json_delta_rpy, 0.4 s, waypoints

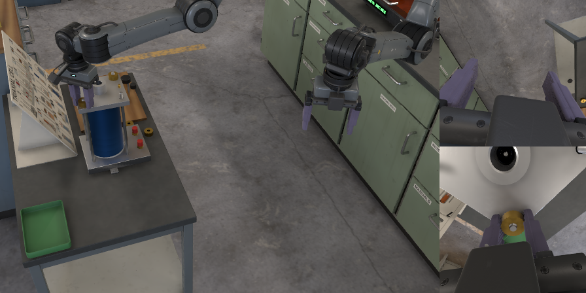R 278 -726 266, 0 0 -100, 22 97 0, 31. L 461 -55 417, 0 0 -100, 0 -100 0, 94. Base. Camera 1428 -233 1191, -74 -6 -67, -11 99 4

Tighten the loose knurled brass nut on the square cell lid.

{"right": {"position": {"x": 0.0, "y": 0.1, "z": 0.1}, "rotation": {"roll": -0.1, "pitch": -0.1, "yaw": -9.5}, "grip": 0.45}, "left": {"position": {"x": -0.4, "y": -0.1, "z": -0.2}}, "base": {"forward": -0.1, "left": 0.0, "turn_left": 0.0}}
